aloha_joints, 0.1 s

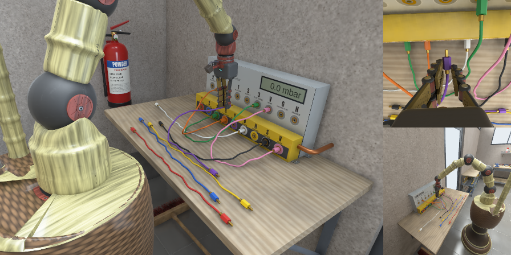R joints -4 23 28 78 -3 45 20, 699 42 147, 11 -3 -99, -24 -97 0, 16. Torso joints 252. Base. Camera -175 -527 527, 68 59 -43, 66 -75 4
[-0.076, 0.398, 0.480, 1.364, -0.047, 0.788, 0.348, 0.12, 0.252, 0.000, 0.000, 0.000]

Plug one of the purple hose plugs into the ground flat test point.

[-0.076, 0.450, 0.521, 1.361, -0.059, 0.688, 0.357, 0.00, 0.252, 0.000, 0.000, 0.000]
